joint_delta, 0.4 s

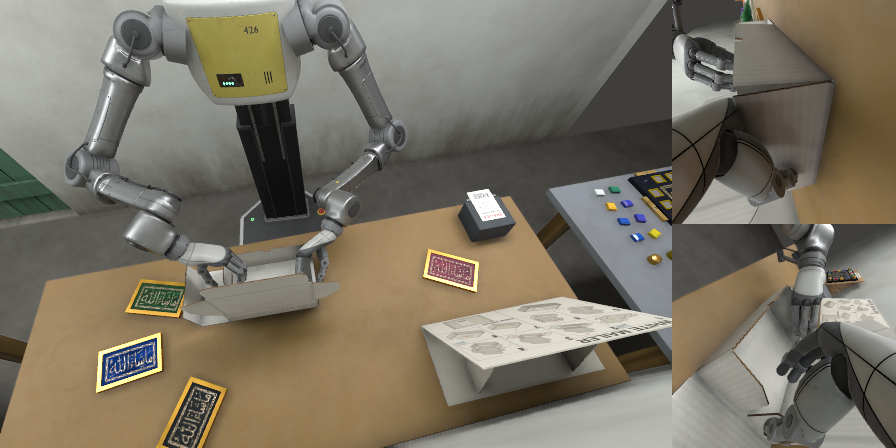R joints 30 41 -39 112 65 -59 -49, 598 -112 78, 37 10 -92, -7 99 8, 52, tips 13 17 134, 25 84 135, 6 85 135, -11 85 132. L joints 12 32 -41 109 14 -28 -48, 625 123 43, 86 2 -52, -6 100 -5, 4, tips 18 -44 132, 24 -63 133, 6 -65 135, -11 -66 131. Torso joints 833. Base. Camera 983 131 877, -55 8 -83, 14 99 0

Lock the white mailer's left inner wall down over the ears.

R503500500498502498501501t500500500i500500500m500500500r500500500 L460467514448433609451496t502475488i499511496m500510495r500505498 T498 B500500500
